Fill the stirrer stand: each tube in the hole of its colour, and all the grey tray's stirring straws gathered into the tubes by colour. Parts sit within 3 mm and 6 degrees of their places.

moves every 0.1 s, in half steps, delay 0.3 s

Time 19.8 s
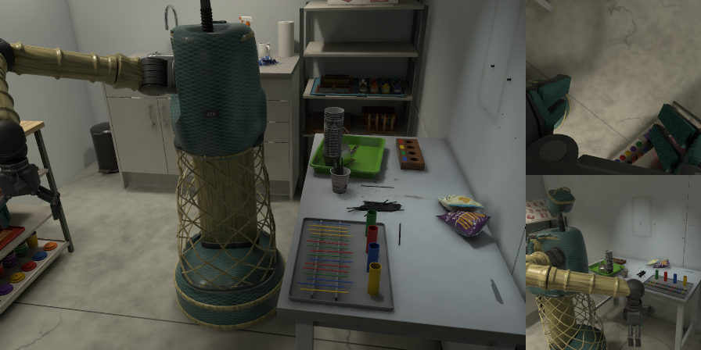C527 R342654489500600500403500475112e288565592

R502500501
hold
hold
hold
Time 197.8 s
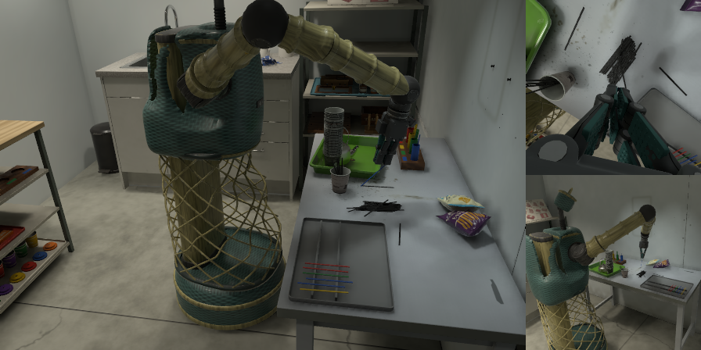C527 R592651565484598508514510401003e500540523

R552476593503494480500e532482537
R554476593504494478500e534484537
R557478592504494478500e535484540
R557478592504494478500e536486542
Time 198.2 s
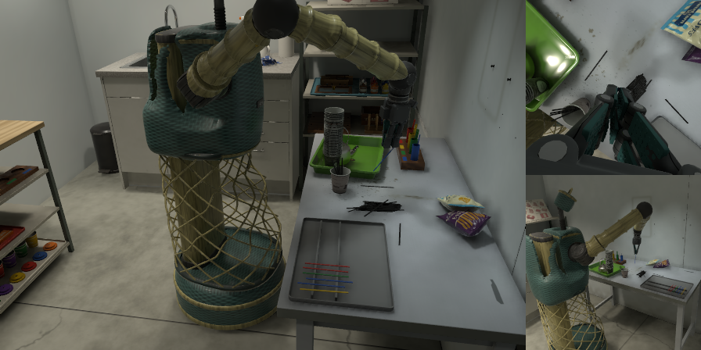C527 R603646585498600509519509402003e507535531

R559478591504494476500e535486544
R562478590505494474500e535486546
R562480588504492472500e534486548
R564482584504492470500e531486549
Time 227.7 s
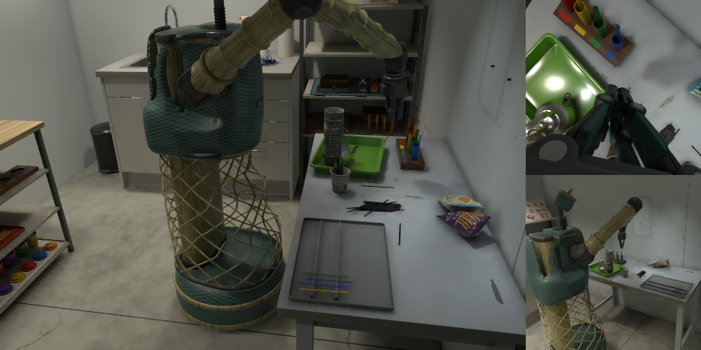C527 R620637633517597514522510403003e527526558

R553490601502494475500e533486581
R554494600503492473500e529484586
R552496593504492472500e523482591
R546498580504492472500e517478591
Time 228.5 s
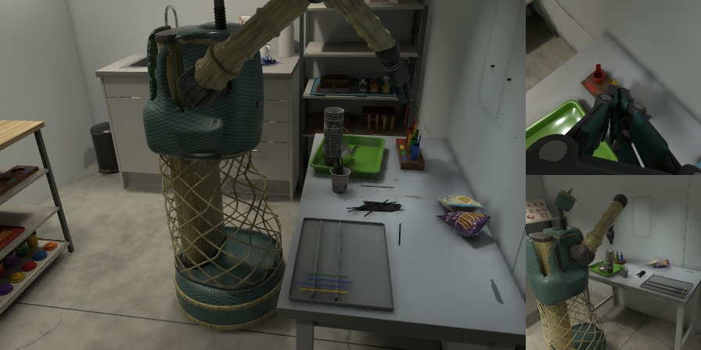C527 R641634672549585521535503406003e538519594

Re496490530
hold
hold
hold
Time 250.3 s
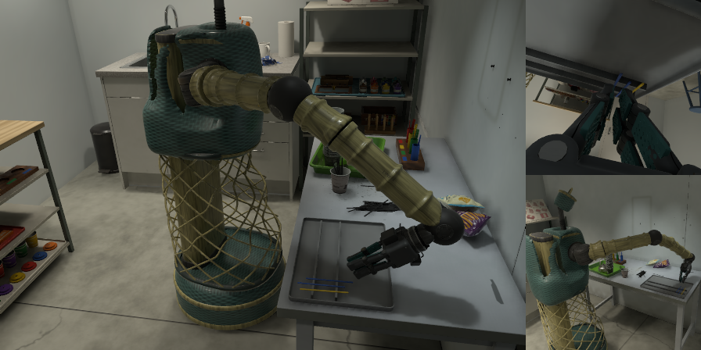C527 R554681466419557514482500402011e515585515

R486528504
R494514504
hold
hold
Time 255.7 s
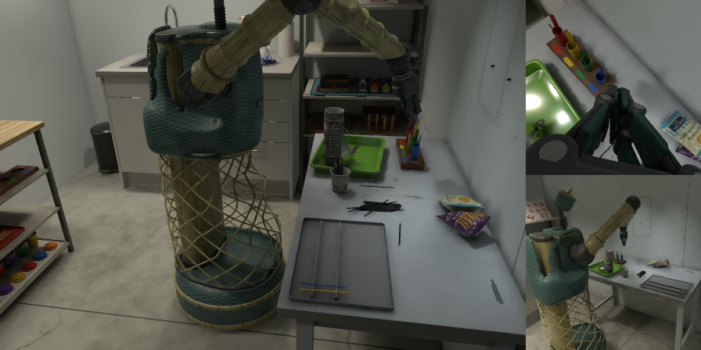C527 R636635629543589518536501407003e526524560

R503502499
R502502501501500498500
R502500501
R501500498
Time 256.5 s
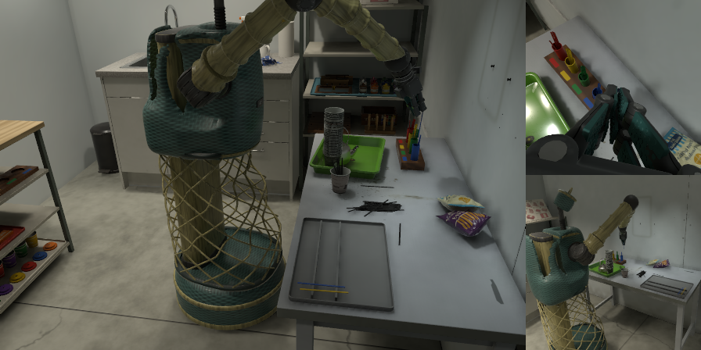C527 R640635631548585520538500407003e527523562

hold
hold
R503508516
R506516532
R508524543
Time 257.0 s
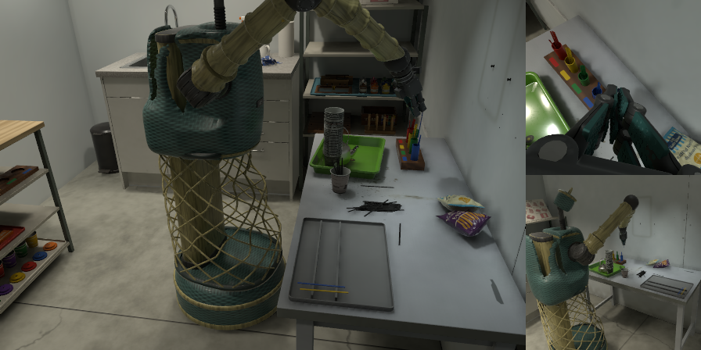C527 R640635631548585520538500407003e527523562

R509530546e531506545
R508538537e530510540
R505546523e526510535
R500554511e525510532
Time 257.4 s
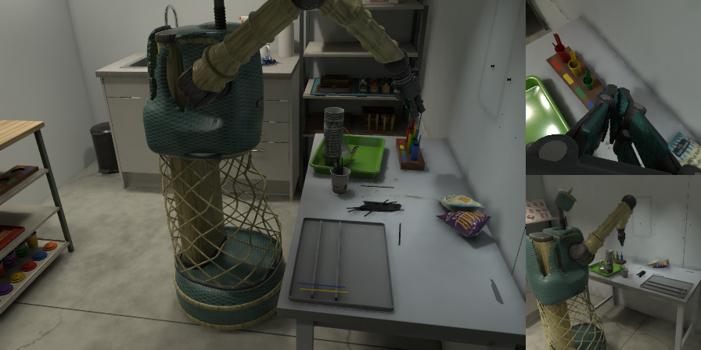C527 R641639639548585520538500407003e532523570

R498558506e525512532
R499564504
R497568503
R497568503
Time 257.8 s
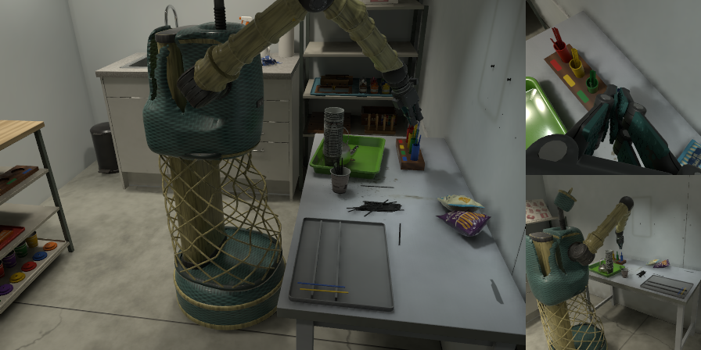C527 R642649642548585520538500407003e536525575

R497560503e526512547
R496536499e514508526
Re503502510
Re499498502
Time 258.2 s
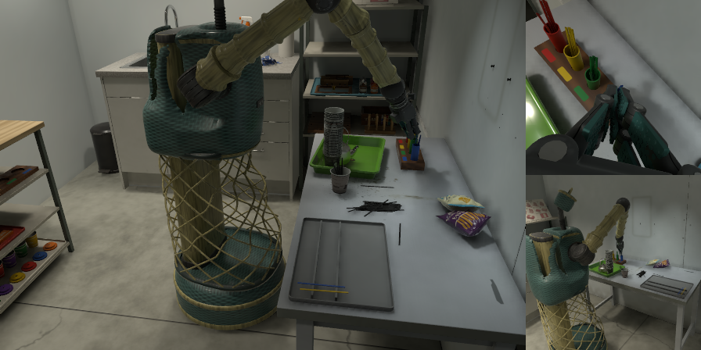C527 R641665643548585520538500407003e544528587

R501498503e500500500
R501500503e502502501
Re501502498
R499498497e500500500
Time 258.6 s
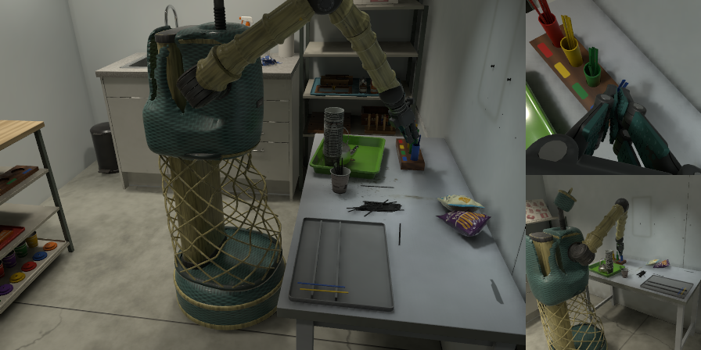C527 R641666642548585520538500407003e544528589

hold
R500500500
R499500502500500500505
hold
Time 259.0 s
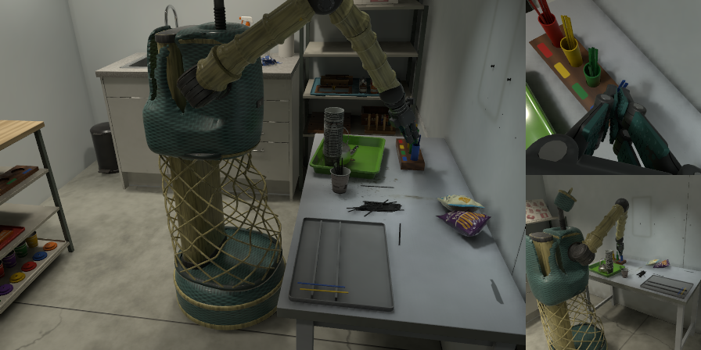C527 R641666642548585519538500407003e544529589

R500500500
hold
R496490499
R489474496
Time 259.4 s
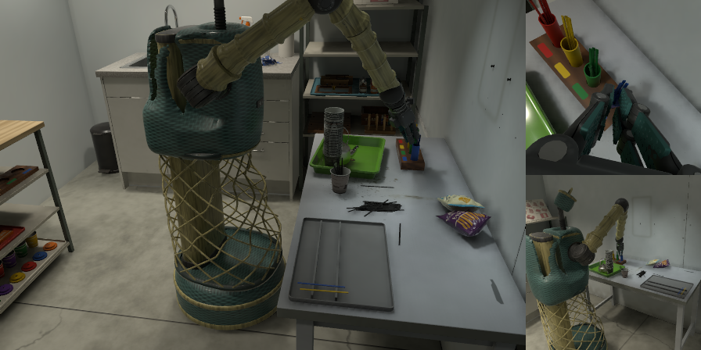C527 R641666642548585519538500407011e544528589

R484466490498502506500
R483474483497506516500
R480486467498508525500
R472492454499506527500
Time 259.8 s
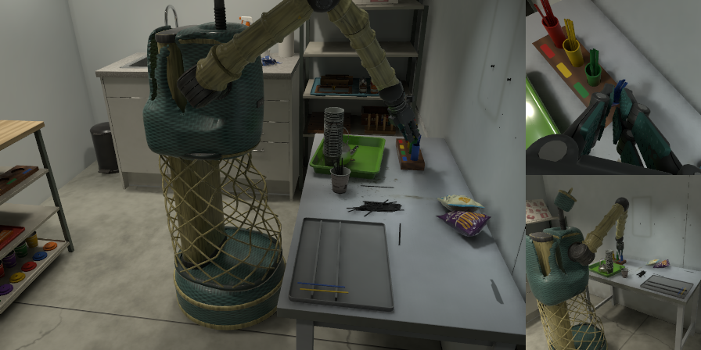C527 R640663642548586519538500407011e542527588

R463494436499506527500e477534414
R455496416497508527500e468526415
R451500404497508527500e465522420
R449504397497508527500e462518427
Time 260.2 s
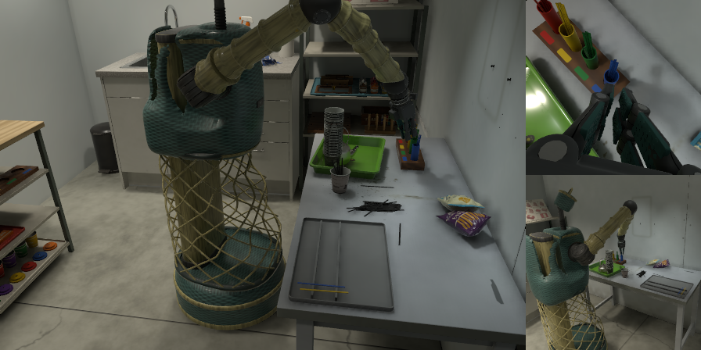C527 R633660632531594515532505405011e538534565

R449506397496508524500e460516433
R449506397496506522500
R450508395496506522500
R450508394497506520500e458514445
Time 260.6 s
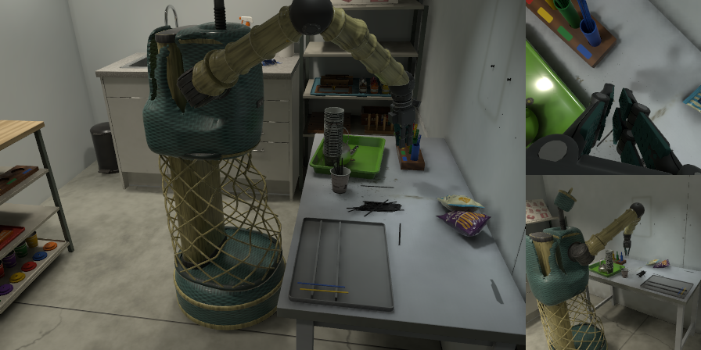C527 R623660613516598513526508404011e531537552

R452508396497506520500e457516447
R450510394497506520500e460514452
R452510394496506518500e462512457
R452510394496504518500e461512459
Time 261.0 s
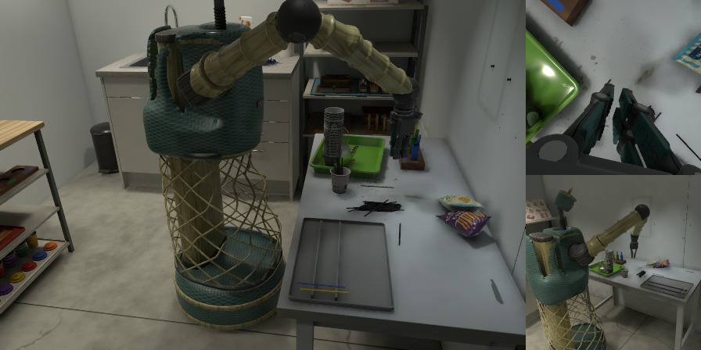C527 R612661591502599511520510403011e522540539

R452512394496504518500e464514464
R452512396496506518500e465514467
R452512396496506518500e466514469
R452512396496506518500e470516470
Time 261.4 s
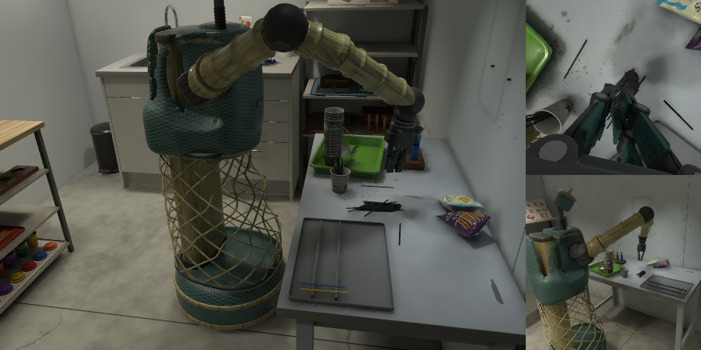C527 R600664566487599510515512402011e511544527

R454512397496506518500e473516474
R454512395496504518500e476516477
R452514396496504518500e478518478
R452514396496506518500e479518480
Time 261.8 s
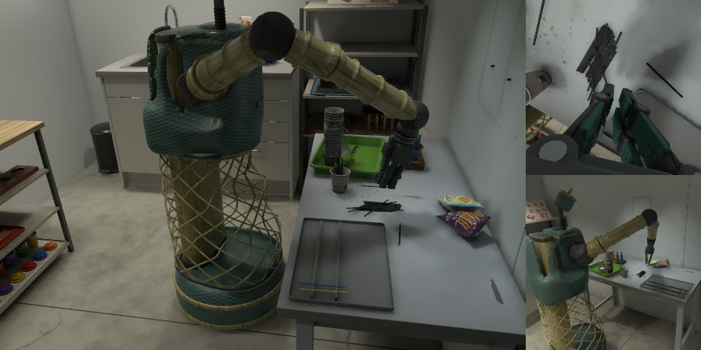C527 R591666546477597509509512401011e505547521

R452514396496506518500e485520482
R452516396496504518500e489522483
R452516396495504520500e495524485
R451514398495506520500e498524489
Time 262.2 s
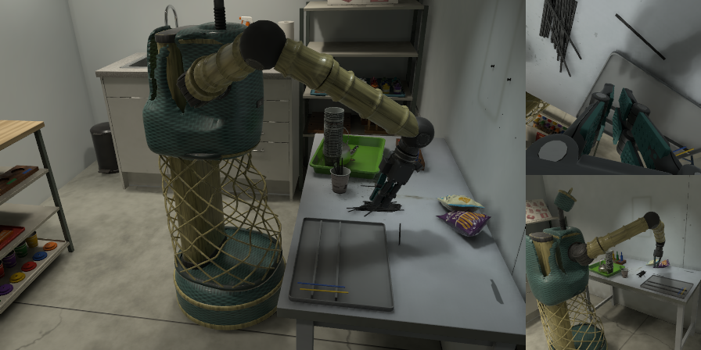C527 R580669524465593509504511401011e499551516

R451514398495506520500e501526490
R450516395497506520500e508532490
R452518396496506522500e515534495
R451520398494506523500e521542495
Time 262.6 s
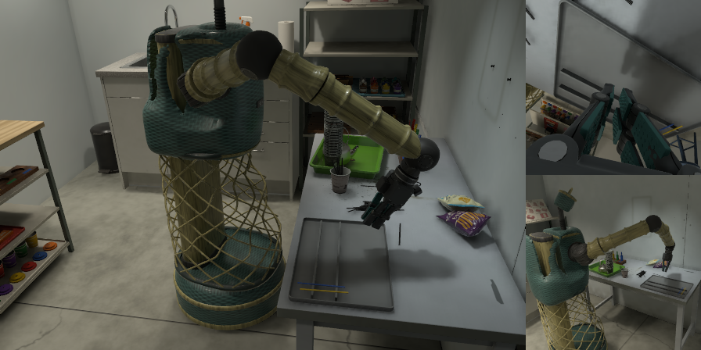C527 R570672502453588510499510401011e497556512

R452518402493506525500e527548497
R451518409494506528500e534552501
R456518421494506528500e540554506
R465516437494506528500e542558508
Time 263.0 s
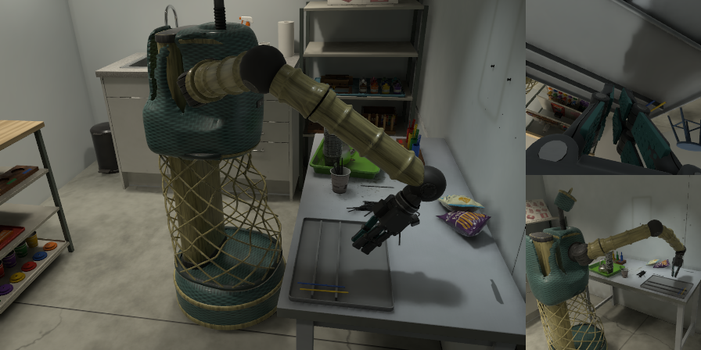C527 R557677477438577512491508401011e500567510

R472512454494506528500
R480510474495506526500
R487508489496504518500
R496504499497502509500
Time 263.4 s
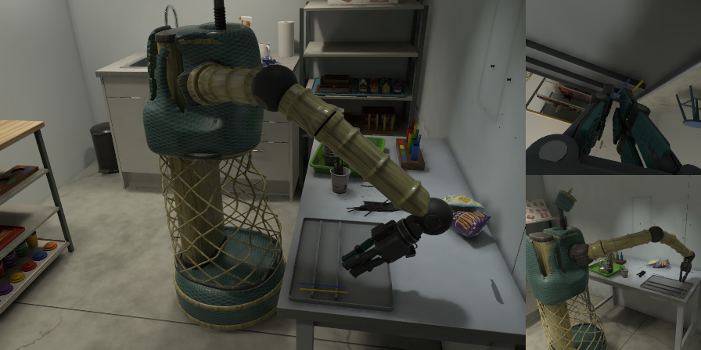C527 R550680464426565514485504401011e506576511

R500498500
R502498501
hold
R501498503
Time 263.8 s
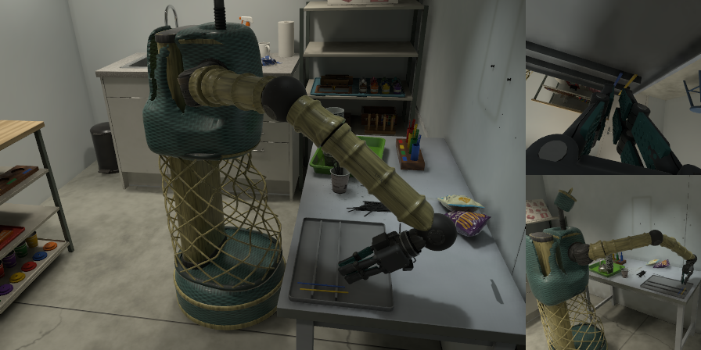C527 R547681462419557515482500402011e511584512

hold
R499496502
R497496501
hold
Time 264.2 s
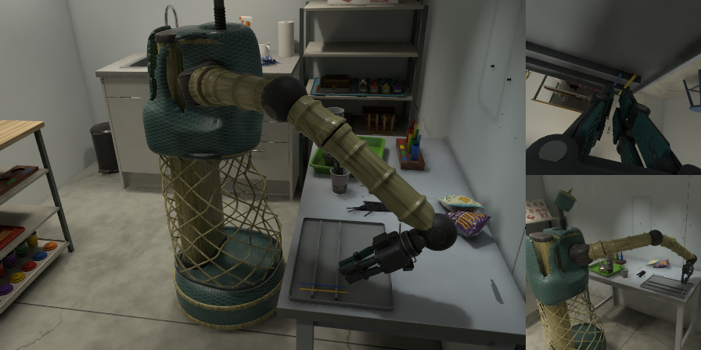C527 R548681462419557515482500402011e512584513

hold
hold
R490514505
R483530507
R481536506
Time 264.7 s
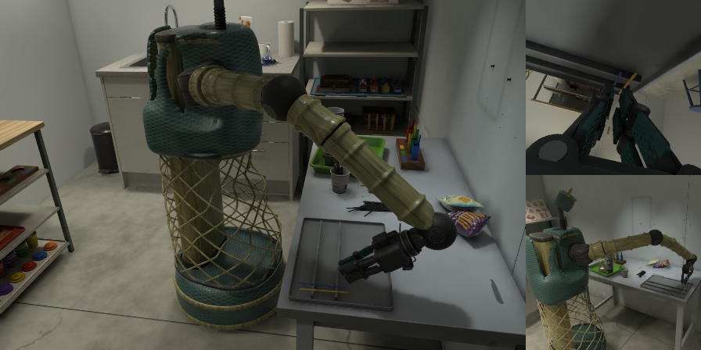C527 R547681462419557515482500402011e511583513

R486530504
R492516504
hold
hold
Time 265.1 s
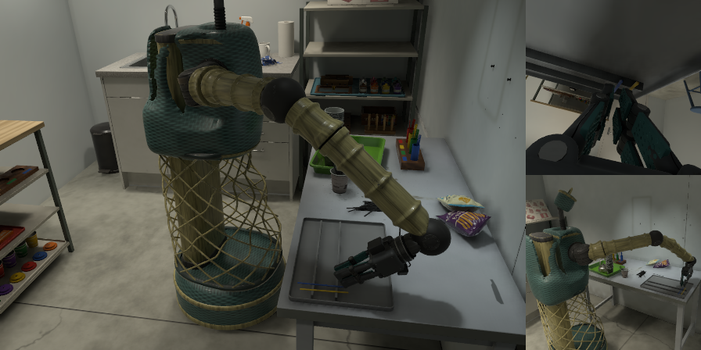C527 R545686462419557515482500402011e511585512

hold
hold
hold
R500498500500500500496
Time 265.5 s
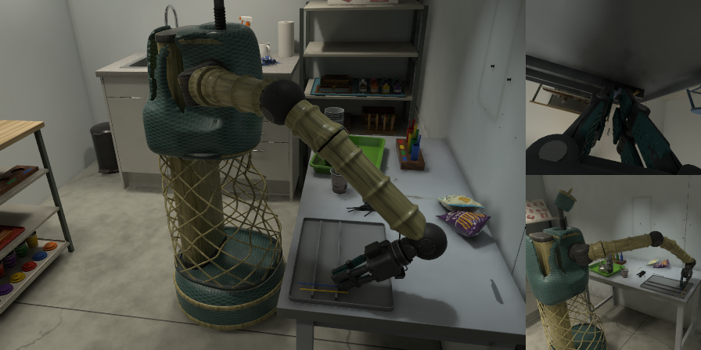C527 R544689463419557515482500402011e510586512

hold
hold
hold
hold
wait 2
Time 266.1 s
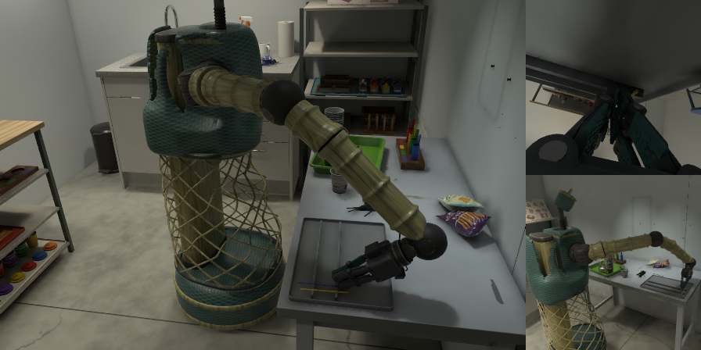C527 R544688462419557515482500402003e510586512

hold
R501500503
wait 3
R500482500
R499466502501500498500e482472496
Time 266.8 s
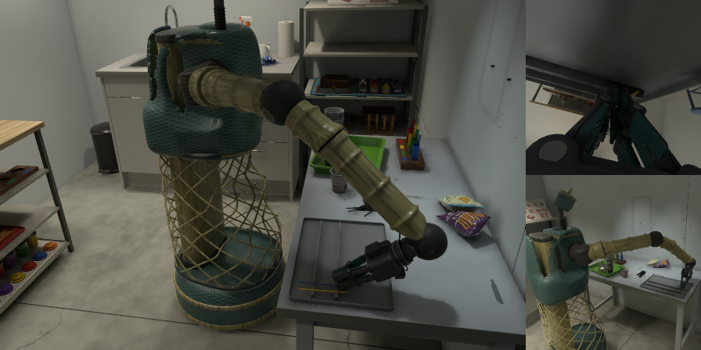C527 R544689463419557515482500402003e511586512

R504462508500496487500e469456487
R507466517501494479500e455444484
R517464531503494473500
R522464546504494472500
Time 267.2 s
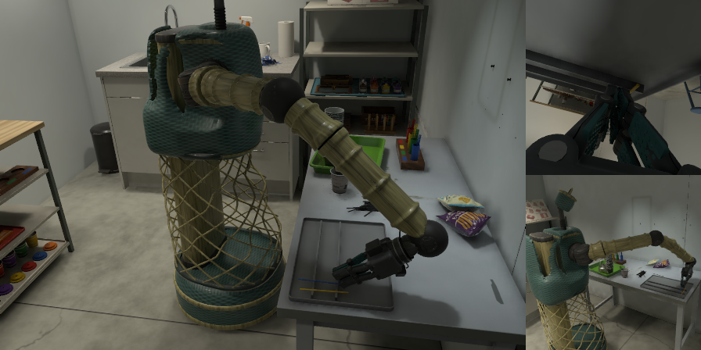C527 R544684463420558514483501402003e507581510

R529462563504492472500
R532460577504492472500e445438493
R539458588504494472500e448442497
R542462593504494472500e456450499
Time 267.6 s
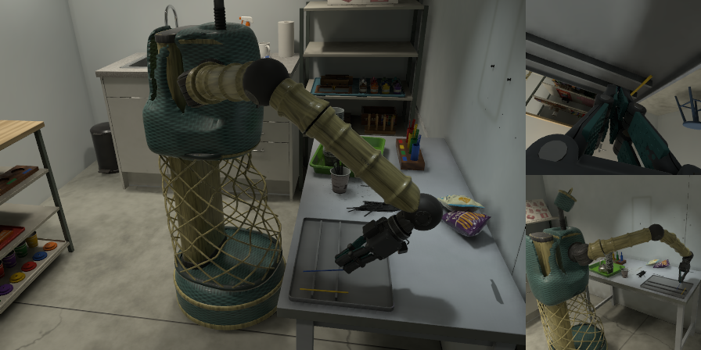C527 R547678469431571512488505401003e499570508

R545464596503494473500e463458502
R543468596504496476500e473466503
R543470596504496478500e481468506
R544470598504494478500e487470508
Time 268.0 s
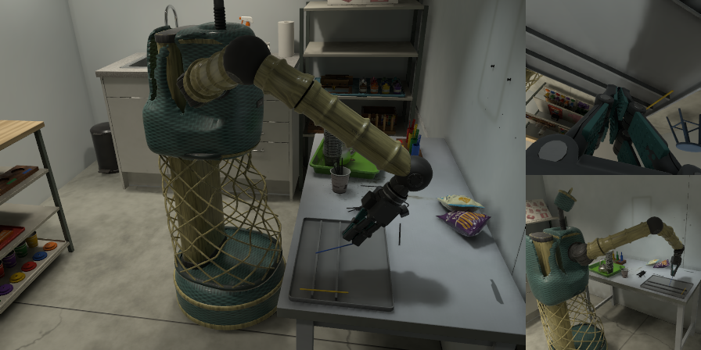C527 R555670487446584509495508400003e488557508

R544470598505494480500e492474510
R546470599505496480500e499478510
R547474597503496480500e502480511
R547476597503496480500e508480513
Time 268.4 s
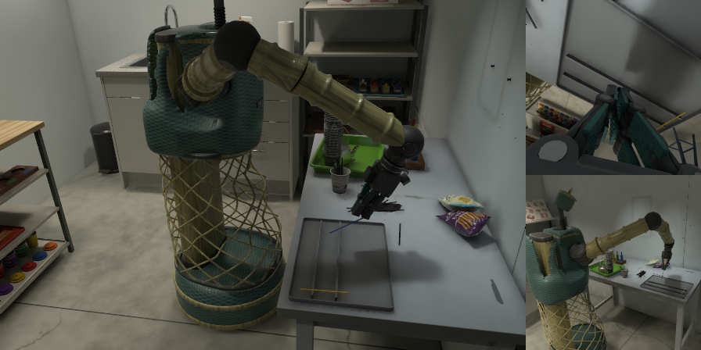C527 R565663510463592509502510401003e484548510

R544476598504496482500e512480515
R546476599504496482500e517480519
R548476598502496482500e521480520
R547476597502496482500e522482521
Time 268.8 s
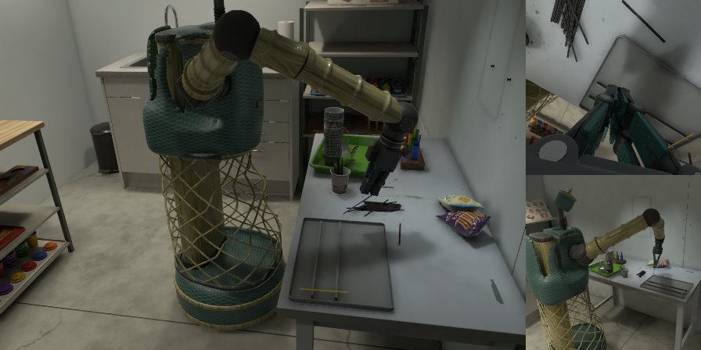C527 R574658528475596509507511401003e484544513

R547476597504496482500e522482521
R548478598505496480500e527482524
R551478596503494480500e531480528
R551478596503494480500e534482531
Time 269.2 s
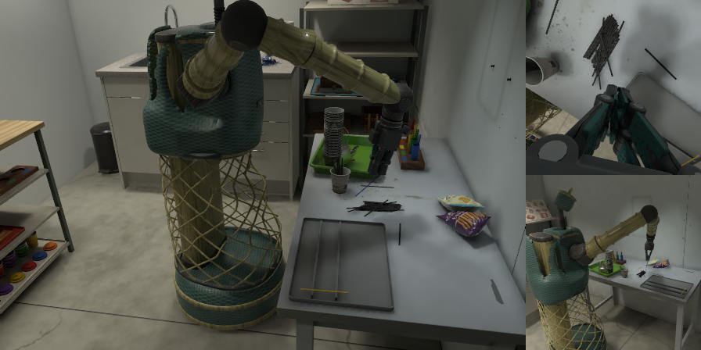C527 R584652549487599510512511401003e489539517

R550480598505496480500e537482534
R551480596505496480500e539484535
R552480594503494480500e540484537
R553480597503494480500e540482542
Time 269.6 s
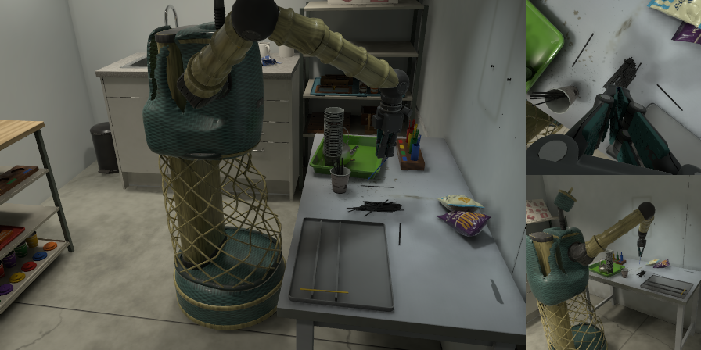C527 R596647573503599512518511402003e498533526

R555480598504494478500e542482544
R556482594504494478500e542482549
R559482593504494476500e543482551
R561482593503494473500e542480555
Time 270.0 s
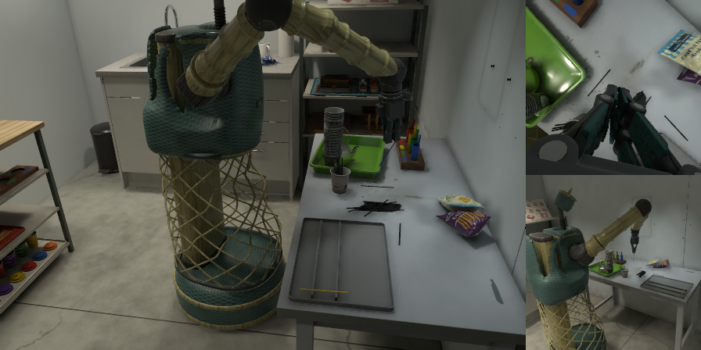C527 R607642593517598514524510403003e506529535

R561484591504494472500e540478561
R561486587504492472500e538476566
R559488574504492470500e534474567
R558490558504492470500
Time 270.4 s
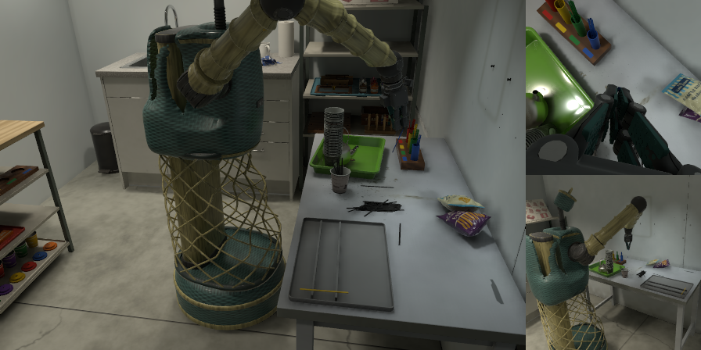C527 R618639611531594516529507404003e513525544

R549492541504494472500
R539496528504494478500
R523498514502496488500
hold
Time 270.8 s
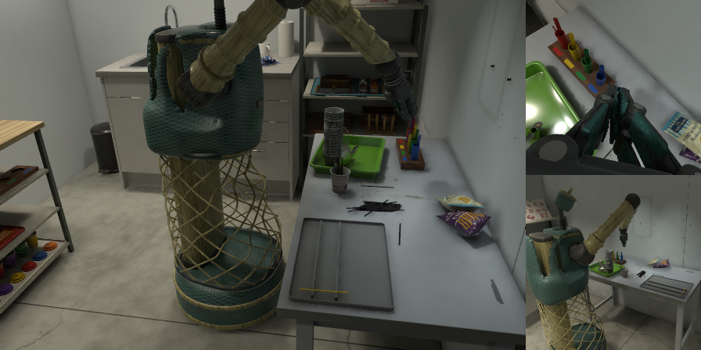C527 R631636627549585521535503406003e520520558

R503502497499500497500
hold
hold
R505508515
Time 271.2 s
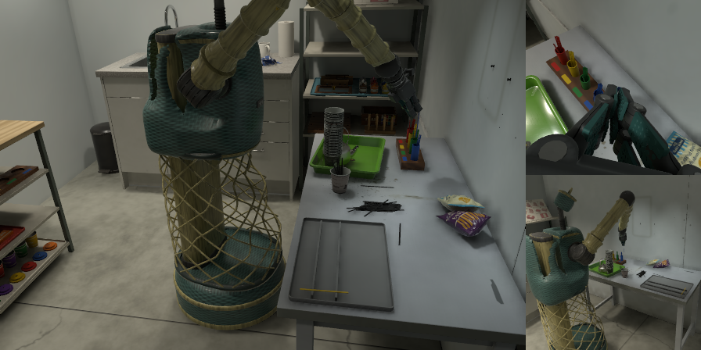C527 R636635630556579523538500407003e523515567

R508518524
R512526538e528498554
R513530541
R511540529e532512541
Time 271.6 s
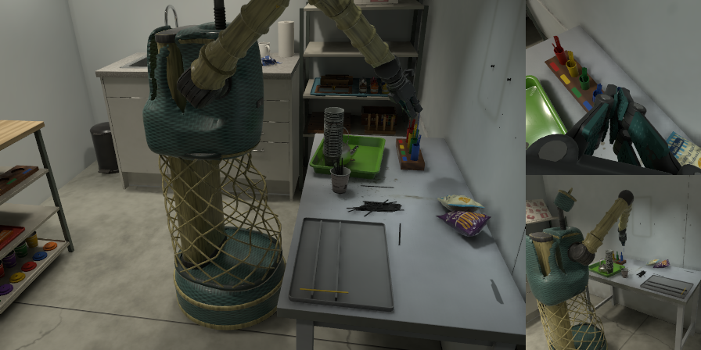C527 R636637632557579523538500408003e525514574

R507546517e533534497
R502552507
R502556501
R500564500
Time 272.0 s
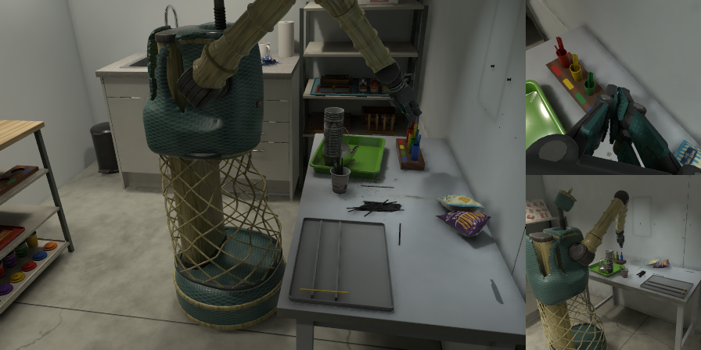C527 R639643639557579523538499407003e530515582

R500568500
R501564498
R498554499503500499500
R498532499
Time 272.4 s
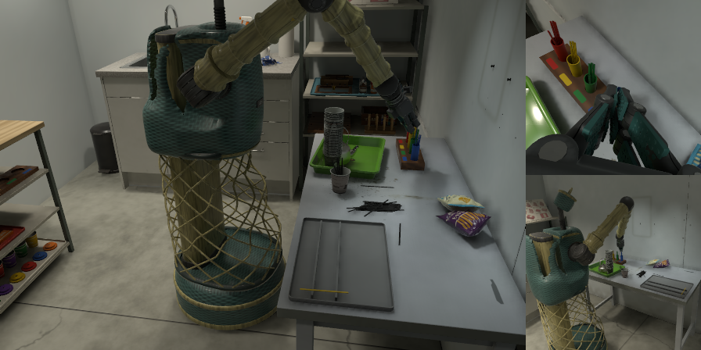C527 R639658640557579523538499407003e539532570

R499512497
hold
hold
hold
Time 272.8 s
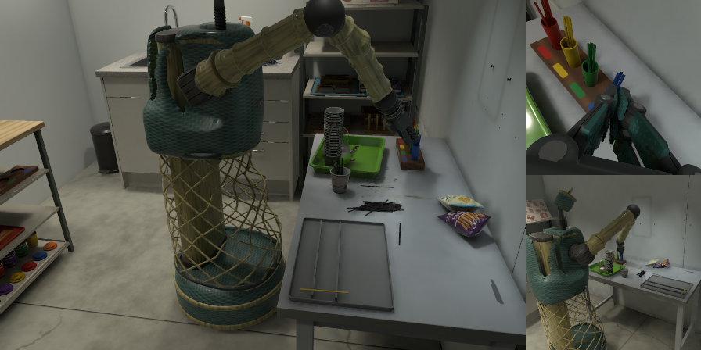C527 R639667639557579523538500407003e542542564

hold
hold
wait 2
R498500499500500500505
hold
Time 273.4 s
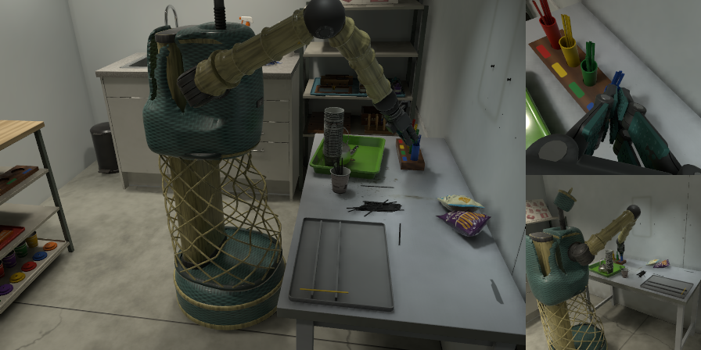C527 R639667639557579523538500407003e542542563

hold
hold
R496492499
R489476496
R481470493499500504500e481446529
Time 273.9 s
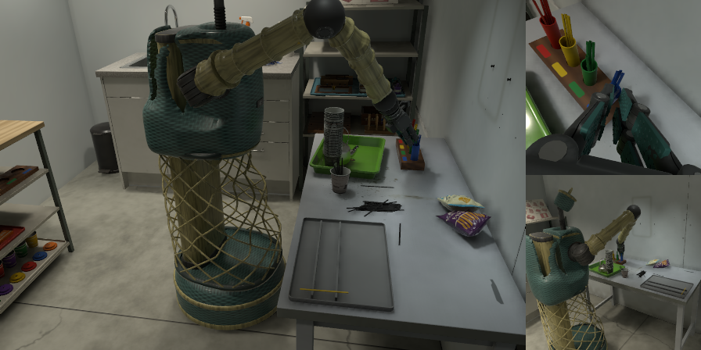C527 R639667639557578523538500407011e542542563

R479478488499502510500e483424566
R481486489497504516500e487422585
R484486484497504516500e487434578
R482484473497506516500e482464521
